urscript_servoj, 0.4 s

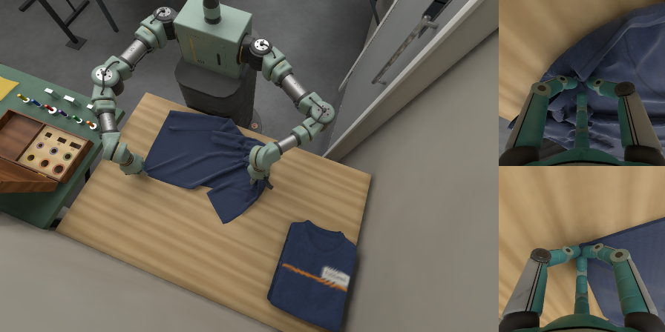R joints 93 13 -104 53 -109 97 55, 641 -122 813, 0 0 -100, -70 71 0, 4, tips 0 -11 143, 8 4 142, -8 4 142. L joints 89 63 -92 102 -125 106 -4, 470 379 824, 0 0 -100, 99 -17 0, 17, tips 0 17 146, 14 -8 146, -14 -8 146. Torso joints 255. Base. Camera 774 414 1822, -32 -8 -94, -36 93 4
servoj([1.6220, 0.2325, -1.8174, 0.9296, -1.9062, 1.6893, 0.9539]) # right
rq_move(249) # right
set_thumb([0.000, -0.011, 0.143]) # right
set_index([0.008, 0.004, 0.142]) # right
set_middle([-0.008, 0.004, 0.142]) # right
servoj([1.5568, 1.1052, -1.6040, 1.7879, -2.1743, 1.8442, -0.0695]) # left
rq_move(224) # left
set_thumb([0.000, 0.017, 0.146]) # left
set_index([0.014, -0.008, 0.146]) # left
set_middle([-0.014, -0.008, 0.146]) # left
set_torso([0.255])
set_base([0.000, 0.000, 0.0000])

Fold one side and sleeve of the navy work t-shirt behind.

servoj([1.6219, 0.2319, -1.8175, 0.9275, -1.9058, 1.6894, 0.9526]) # right
rq_move(255) # right
set_thumb([0.000, -0.006, 0.141]) # right
set_index([0.002, 0.001, 0.140]) # right
set_middle([-0.001, 0.001, 0.139]) # right
servoj([1.5526, 1.1018, -1.6039, 1.7835, -2.1746, 1.8399, -0.0685]) # left
rq_move(255) # left
set_thumb([0.000, 0.006, 0.142]) # left
set_index([0.002, -0.001, 0.140]) # left
set_middle([-0.001, 0.000, 0.140]) # left
